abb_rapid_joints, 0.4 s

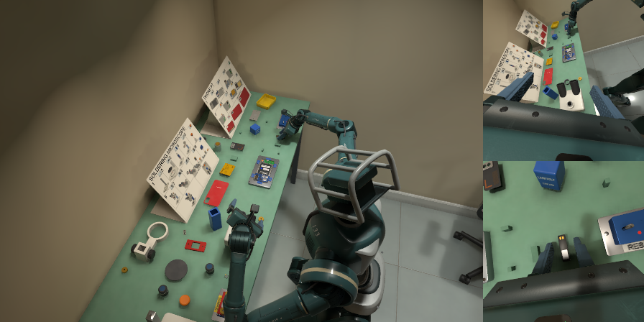R joints 53 86 -78 54 -49 44 -50, 419 -714 25, 55 0 -84, -1 -100 -1, 39. L joints 66 36 -22 124 -80 86 -34, 366 61 372, 17 -84 -52, -85 15 -51, 110. Torso joints 330. Base. Camera 131 756 1451, 23 -63 -74, -95 -31 -3
T_ROB_R: MoveAbsJ [53.3,85.9,-78.2,53.6,-49.2,43.8,-50.1], vmax, fine, tool0;
T_ROB_R: g_MoveTo 39.0;
T_ROB_L: MoveAbsJ [65.5,35.8,-22.4,124.0,-79.8,85.6,-34.4], vmax, fine, tool0;
T_ROB_L: g_MoveTo 110.0;
Set_torso [329.9];
Set_base [0.0,0.0,0.0];

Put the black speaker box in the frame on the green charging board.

T_ROB_R: MoveAbsJ [53.5,85.7,-78.1,53.3,-49.6,44.1,-50.0], vmax, fine, tool0;
T_ROB_R: g_MoveTo 9.0;
Set_base [0.1,0.2,0.0];
